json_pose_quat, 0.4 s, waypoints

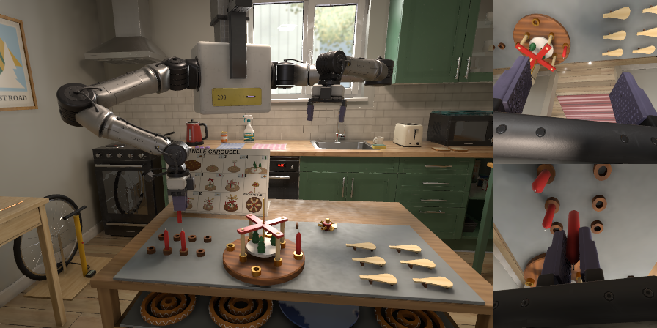R 322 -274 1017, 0 0 -100, -95 31 0, 13. L 406 204 1287, 5 -10 -99, 70 71 -3, 90. Base. Camera 1216 -350 1360, -92 31 -23, 33 95 -1
{"right": {"position": [0.322, -0.274, 1.017], "rotation": [0.000, 0.587, -0.810, 0.001], "gripper": 0.013}, "left": {"position": [0.406, 0.204, 1.287], "rotation": [0.043, 0.378, 0.924, -0.035], "gripper": 0.090}, "base": [0.000, 0.000, 0.000]}

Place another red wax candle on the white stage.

{"right": {"position": [0.355, -0.127, 1.023], "rotation": [-0.002, 0.638, -0.770, 0.001], "gripper": 0.007}}
